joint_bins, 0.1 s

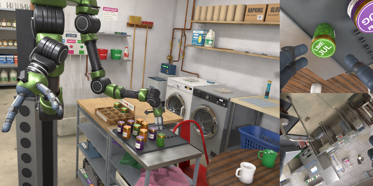R joints 59 12 135 -36 -111 -66, 288 -677 1303, 43 -70 -57, 88 19 43, 126, tips 0 -75 146, 12 74 147, -12 74 147. L joints -12 11 83 -42 -87 -77, 589 189 968, 26 -2 -97, 7 100 0, 58, tips 0 38 146, 12 -37 147, -12 -37 146. Torso joints 814. Base. Camera 651 -1230 1549, -14 96 -25, 98 17 8

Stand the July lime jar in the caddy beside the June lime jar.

128 128 128 128 128 128 255 128 128 128 128 128 128 128 128 128 128 128 127 128 128 128 117 128 128 128 128 128 128 128 128 128 128 128 128 128
